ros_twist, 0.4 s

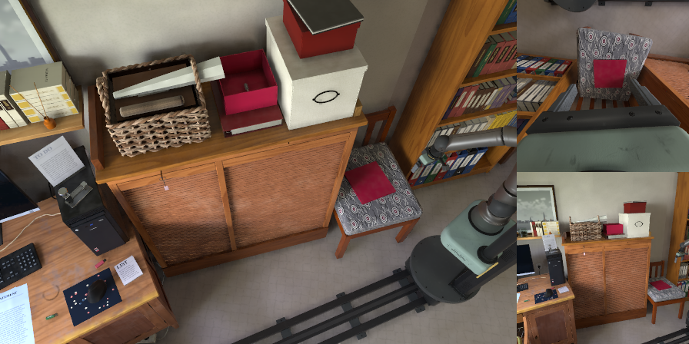R 410 66 929, 13 -3 -99, 21 98 0, 100. Base. Camera 57 1363 2602, 43 -33 -84, -63 -78 -2

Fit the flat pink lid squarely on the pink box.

twist: {linear: {x: 0.000, y: 0.000, z: -0.077}, angular: {x: 0.00, y: 0.00, z: 0.00}}
gripper: {position: 0.100}
cmd_vel: {linear: {x: 0.000, y: 0.000}, angular: {z: 0.000}}
